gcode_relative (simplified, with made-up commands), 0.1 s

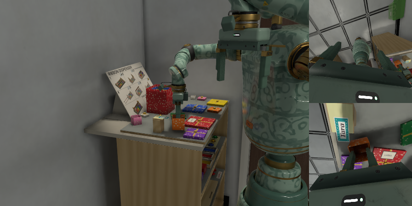R 416 -189 86, 1 -1 -100, -24 -97 1, 34. L 379 379 368, 1 0 -100, 50 -86 0, 110. Base. Camera 664 1003 502, -11 -95 -28, -99 12 -3

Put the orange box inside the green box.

T1 G91 G1 X0.1 Y0.0 Z13.6 A0.0 B0.0 C0.0 S36.6
